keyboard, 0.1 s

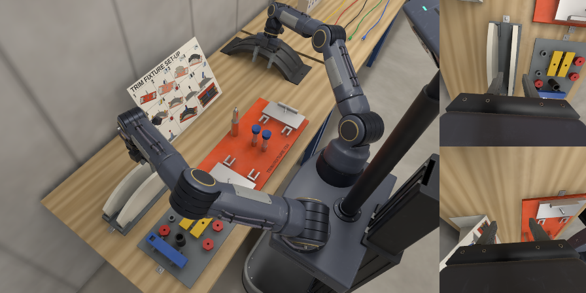R 187 885 1138, -24 90 -35, 81 -1 -58, 70. L -248 861 562, 0 100 0, 81 0 -59, 42. Base. Camera 1046, -1 80 60, 100 1 0

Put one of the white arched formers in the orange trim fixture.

L> a1 f15
